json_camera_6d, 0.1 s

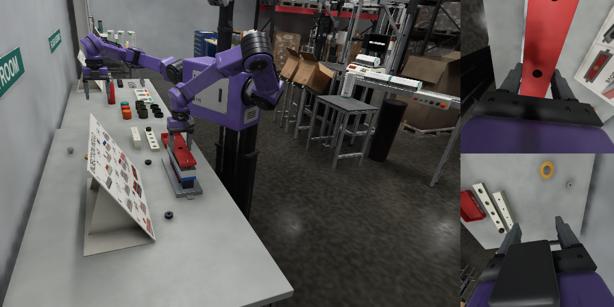R -573 -249 1290, -8 90 43, -92 10 -37, 72. L -195 -23 1167, -8 89 44, -93 10 -36, 58. Base. Camera 635, 8 -90 -44
{"right": {"position": [-0.573, -0.249, 1.290], "rotation": [0.376, 0.423, -0.824, -0.923, 0.099, -0.371], "gripper": 0.072}, "left": {"position": [-0.195, -0.023, 1.167], "rotation": [0.367, 0.435, -0.822, -0.927, 0.098, -0.363], "gripper": 0.058}, "base": [0.000, 0.000, 0.000]}

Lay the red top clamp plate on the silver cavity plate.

{"right": {"position": [-0.573, -0.250, 1.290], "rotation": [0.376, 0.423, -0.824, -0.923, 0.098, -0.371], "gripper": 0.072}, "left": {"position": [-0.196, -0.013, 1.172], "rotation": [0.367, 0.435, -0.822, -0.927, 0.096, -0.363], "gripper": 0.048}, "base": [0.000, 0.000, 0.000]}
